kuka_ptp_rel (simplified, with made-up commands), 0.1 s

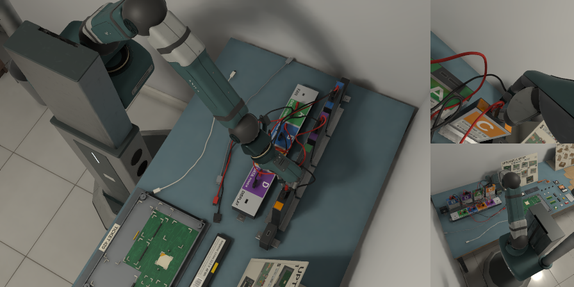R joints 99 38 101 -2 -6, -26 -628 177, -8 -10 -99, -6 -99 11, 0, tips 15 38 124, 16 56 125, 7 45 62. Torso joints 686. Base. Camera -507 -782 1431, 35 28 -89, 49 -87 -7

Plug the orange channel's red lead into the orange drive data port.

PTP_REL {A1 -0.03, A2 -0.30, A3 0.03, A4 0.18, A5 -0.35}
